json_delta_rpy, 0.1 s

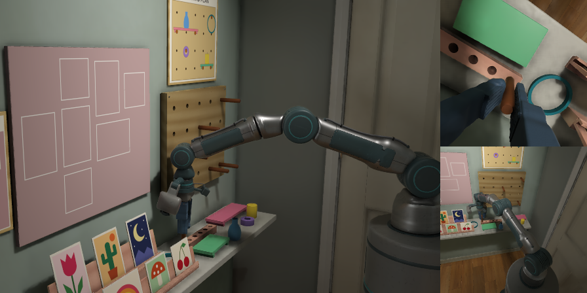R 629 444 79, 0 0 -100, -49 87 0, 14. Base. Camera -457 1544 665, 63 -75 -19, -76 -65 2

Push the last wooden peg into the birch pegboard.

{"arm": {"position": {"x": 0.4, "y": -1.0, "z": 15.3}, "rotation": {"roll": 1.4, "pitch": -0.7, "yaw": 0.0}, "grip": 0.00}}
